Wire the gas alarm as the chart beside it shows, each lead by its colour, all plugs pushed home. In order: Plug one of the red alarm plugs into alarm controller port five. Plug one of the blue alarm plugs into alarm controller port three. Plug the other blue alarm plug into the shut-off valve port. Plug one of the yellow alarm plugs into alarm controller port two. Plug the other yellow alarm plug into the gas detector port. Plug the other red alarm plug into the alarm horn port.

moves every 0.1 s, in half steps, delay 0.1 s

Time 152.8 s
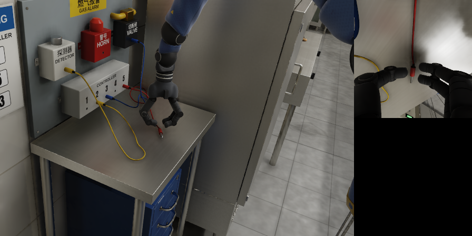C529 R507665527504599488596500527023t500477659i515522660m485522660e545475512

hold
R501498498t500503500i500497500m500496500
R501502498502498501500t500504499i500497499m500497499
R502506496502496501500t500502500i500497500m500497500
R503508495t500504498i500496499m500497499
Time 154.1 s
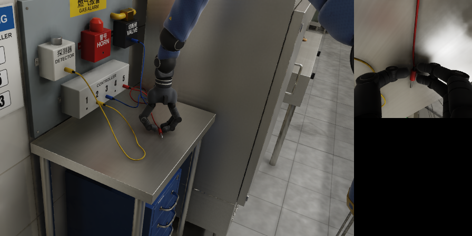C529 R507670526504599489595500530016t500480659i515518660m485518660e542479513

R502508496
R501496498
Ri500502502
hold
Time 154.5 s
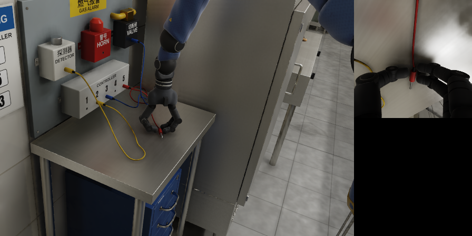C529 R507670526504599489596500530015t500480658i515518659m485518660e542480513

R503498499i500501501
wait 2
R502496501t500505500i500496501m500495500
hold
Rt500505500i500495500m500495500
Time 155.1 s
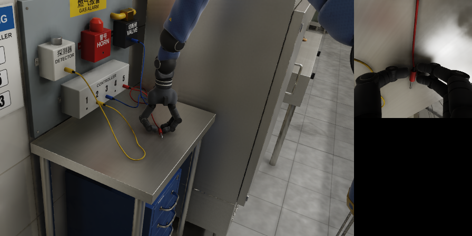C529 R507670526504599489595500530015t500481659i515518660m485518660e542480513

Rt500504500i500495500m500495500
Rt500499500i500495500m500499500
Rt500501499i500498499m500498499
R500496500t500503498i500497498m500496498
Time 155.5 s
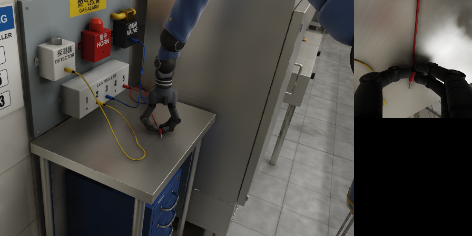C529 R507670526504599489595500530006t500485659i515513661m485513661e542479513

R500484500
R499466502500502500500
R490442506500512500500t500504498
R479426510500526500500i500497499m500496498
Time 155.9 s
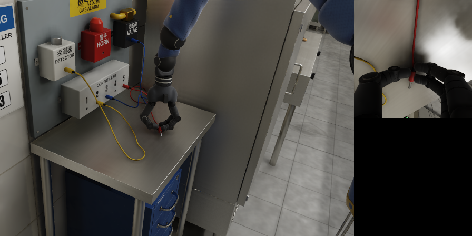C529 R507667526504599489596500529005t500484659i515512660m485513660e543477513

R473426509500546500500t500505498
R467434508498562499500
R466440510498570499500t500506496i500496498m500494497
R464442509500570500500
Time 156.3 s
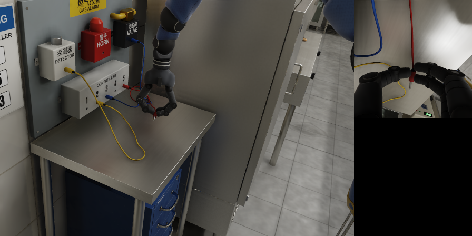C529 R501652528500599488600500496005t500485659i515511660m485513660e552467512

R465442507500570500500
R465440507500570500500t500507496i500495498m500493497
R465440507497570501500
R465440507497570501500t500508495i500495497m500492496
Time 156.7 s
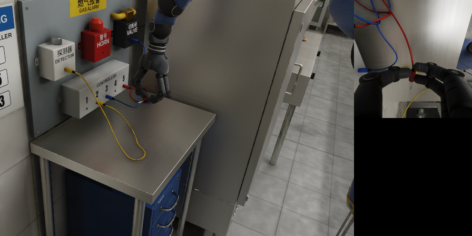C529 R492640531493599490583500445004t500485659i515511659m485513660e563462515

R463442506500570500500
R462442508500570500500t500510495i500494497m500491496
R462442508500568500500
R462444508500568500500
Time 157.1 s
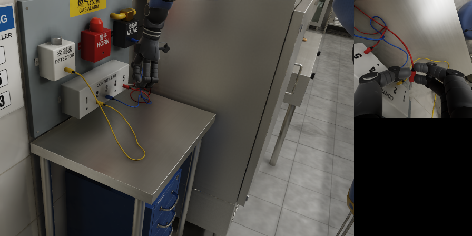C529 R484627533488599495543500410004t500485659i515510659m485513661e572460517

R461446507500570500500t500511493i500492496m500490494
R458446508500568500500
R453446510500558500500t500512493m500489494
R451450513500544500500
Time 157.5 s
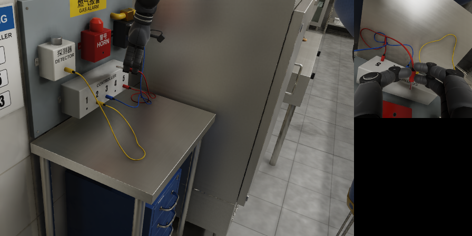C529 R475615535487599501491500400004t500485659i515510660m485513661e575460518

R459466511501524498500t500513492i500491495m500488494
R471482508501508498500
R487490504500502500500t500514491i500490494m500487493
hold
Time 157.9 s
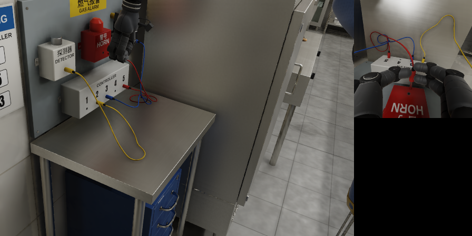C529 R466608538488599504470500405004t500486659i515510660m485513661e571461517

hold
Rt500515490i500489494m500486492
hold
hold
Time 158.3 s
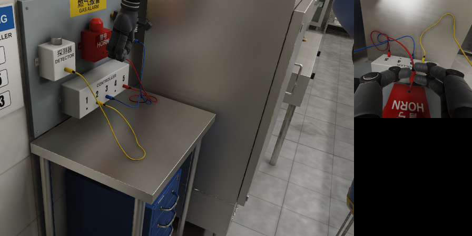C529 R465607539488599504470500405004t500486659i515510660m485513661e571461517

R498498499500504496500t500516489i500488493m500485491
R492498498495514488500
R489500499496514487500t500517489i500487493m500484491
R488500501497506492500
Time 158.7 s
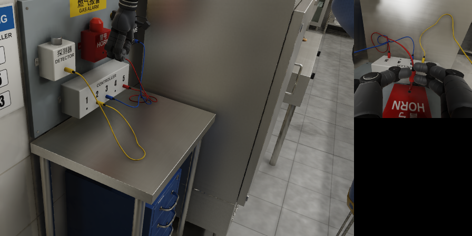C529 R464607539492600503465500406003t500486659i515510660m485513661e567462517

R492496503t500518488i500486492m500483491
R495494502
R494496504
R494496504
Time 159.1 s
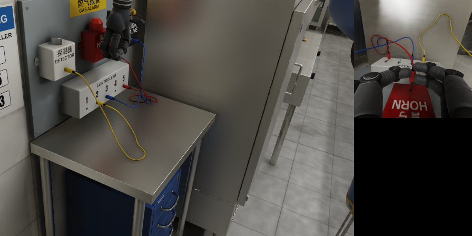C529 R462608539496600501463500407003t500486659i515510660m485513661e563464516

R492498503
R492498503
R491498504
R491496504
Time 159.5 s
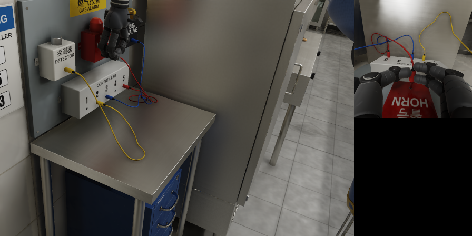C529 R460608540496600501463500407003t500486659i515510660m485513661e561465515

R492496503
R491496504
R491498504
R489496504
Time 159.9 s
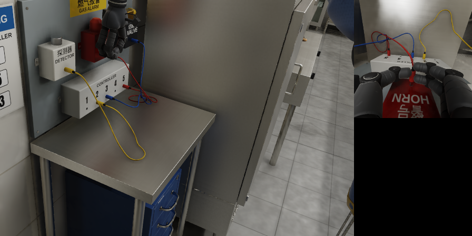C529 R458608541496600501463500407003t500486659i515510660m485513661e559466515

R488496505
R486498506
R483496507
R484496505
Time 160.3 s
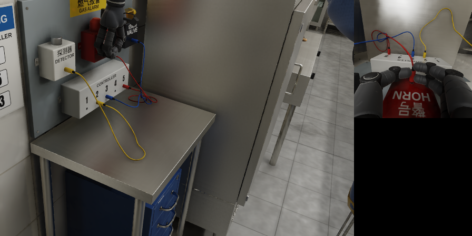C529 R456608542496600501463500407003t500486659i515510660m485513661e557467515

R485496504
R487496504
R483496507
R478496509
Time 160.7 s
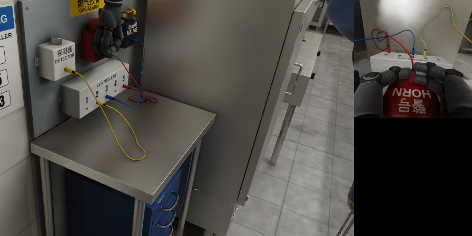C529 R454608543496600501462500407003t500486659i515510660m485513661e556468515

R498500499500500500500
R501498498
R501498498500500500500
hold
